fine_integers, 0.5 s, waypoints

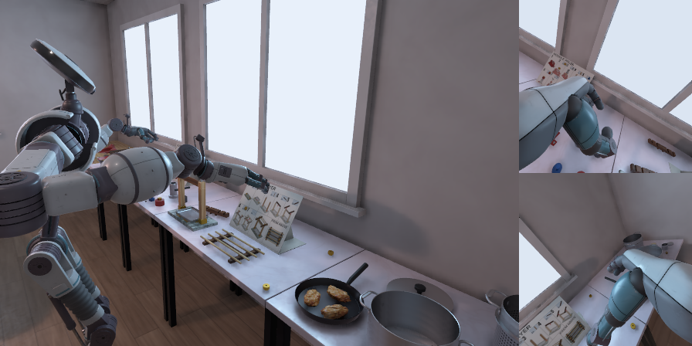R 616 -439 1239, 59 58 -56, 70 -71 0, 119, tips 22 -21 148, 30 137 149, 6 137 151. L 422 692 1211, 67 -47 -58, -58 -82 0, 28, tips 25 -25 133, 25 -92 135, 9 -55 93. Base. Camera 216 -1488 1577, 38 89 -26, 92 -39 3
61561,-43857,123855,-23176,-9472,-12264,11900,2169,-2114,14782,2999,13655,14925,591,13716,15068,42232,69216,121087,24495,-7747,12633,2791,2462,-2479,13302,2463,-9159,13537,880,-5461,9264,0,0,0

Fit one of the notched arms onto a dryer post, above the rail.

61613,-43890,123799,-23183,-9469,-12252,11844,2155,-2145,14785,2993,13728,14916,592,13717,15063,42271,69190,121087,24492,-7748,12638,2809,2469,-2539,13295,2450,-9190,13464,881,-5462,9276,-1549,8870,-987
